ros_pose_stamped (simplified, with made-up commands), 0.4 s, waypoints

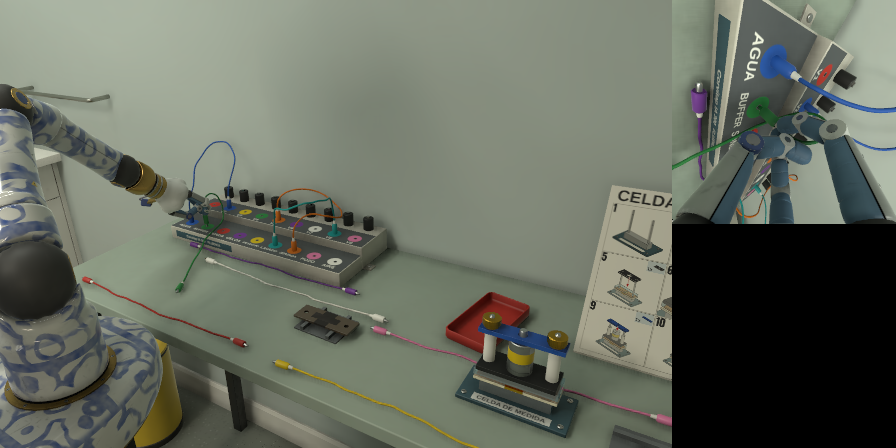R 637 281 82, 75 -13 -65, 63 -12 76, 8, tips 0 21 117, 7 -4 139, -7 -3 139. Base. Camera -262 -752 626, 75 52 -41, 55 -83 -5
pose: {position: {x: 0.6368, y: 0.2810, z: 0.0817}, orientation: {x: 0.698, y: 0.580, z: 0.273, w: 0.320}}
gripper: {position: 0.0082}
thumb: {thumb_x: 0.0000, thumb_y: 0.0211, thumb_z: 0.1169}
index: {index_x: 0.0071, index_y: -0.0036, index_z: 0.1389}
middle: {middle_x: -0.0067, middle_y: -0.0031, middle_z: 0.1390}
base: {forward: 0.0000, left: 0.0000, turn_left: 0.000}

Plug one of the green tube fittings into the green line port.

pose: {position: {x: 0.6341, y: 0.2798, z: 0.0732}, orientation: {x: 0.698, y: 0.580, z: 0.272, w: 0.320}}
gripper: {position: 0.0133}
index: {index_x: -0.0099, index_y: -0.0052, index_z: 0.1283}
middle: {middle_x: 0.0103, middle_y: -0.0047, middle_z: 0.1284}
base: {forward: -0.0001, left: -0.0001, turn_left: -0.001}
